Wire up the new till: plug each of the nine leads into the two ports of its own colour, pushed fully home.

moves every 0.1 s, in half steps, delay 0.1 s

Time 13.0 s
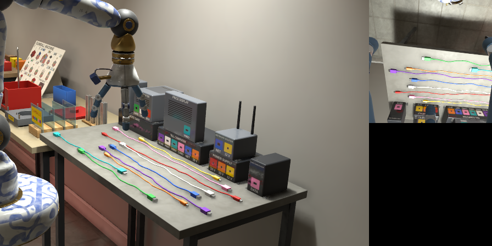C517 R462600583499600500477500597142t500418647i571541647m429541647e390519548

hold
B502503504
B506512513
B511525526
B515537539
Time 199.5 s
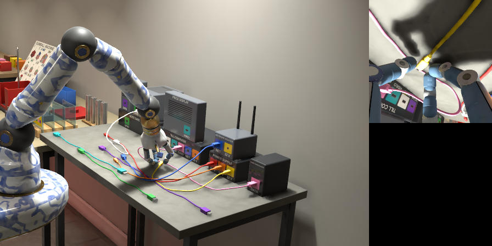C517 R486663670512588547403500525014t500470647i506503645m493503646e430554601

R500506500e506506494
R500504500e504504494
R500506500
R500508500
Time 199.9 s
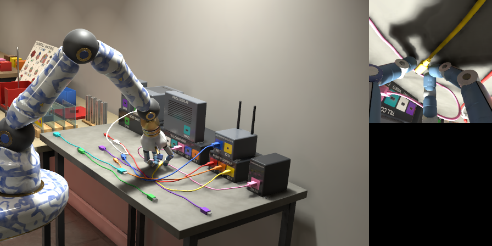C517 R485664670512588547403500525013t500470647i506502645m493503646e431555600

R500508500i497500499
R500500500i496500498
Ri494499498
Rt500501500i496500499
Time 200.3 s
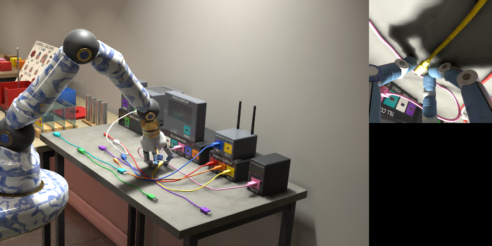C517 R485664670512588547403500525013t500470647i505502645m493502646e431555600

Ri497500499
Ri498500499
Rt500501499
Rt500505500i498500502m504500501
R500502500
R501504502
R501506502t500505500
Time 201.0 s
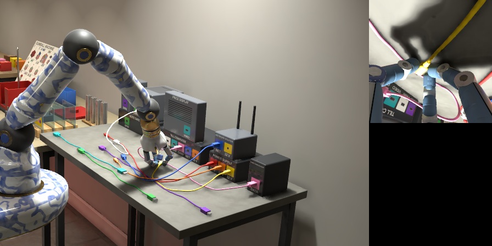C517 R485664670512588547403500525010t500475647i504501646m492503649e431555600

R501506502t500507497i492496495m513494492
Rt500522489i475486478m532483474
Rt500534478i462479456m544477451
Rt500537474i460478448m545477443
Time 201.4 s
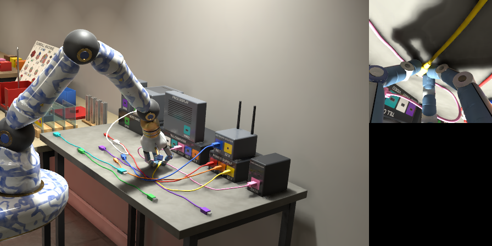C517 R486665670513588547403500525005t500479645i503500645m493501647e431556600

R500494500t500536475i460478449
R500476500500502500500t500535476
R511456490500508500500t500533479i462478454m544478448
R527442474500514500500t500528484i466481463m540480458
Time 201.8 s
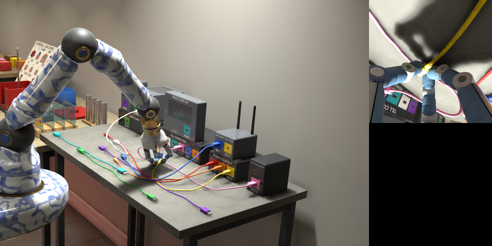C517 R487660669514588546404500528003t500480644i502501645m493501647e428553600

R544438457500522500500t500525487i469482469m537482464
R557438444500528500500
R565442437500530500500t500525486
R570444433500532500500
